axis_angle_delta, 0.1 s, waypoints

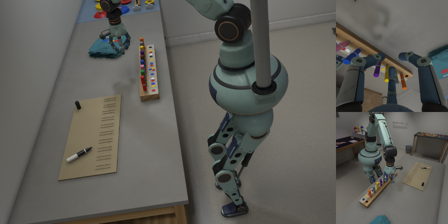R 488 -321 939, 1 -5 -100, 18 -98 5, 35, tips 0 -26 147, 23 13 146, -22 13 147. Base. Camera 226 1161 1720, 4 -77 -64, -99 5 -13

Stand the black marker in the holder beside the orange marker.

position: 4.9 11.1 -0.9; rotation: 0.02 -0.02 1.00 27.7; gripper: 3.6; thumb: 0.0 0.0 -0.1; index: 0.1 0.0 0.0; middle: -0.1 0.1 0.0
base: 0.0 0.0 0.0
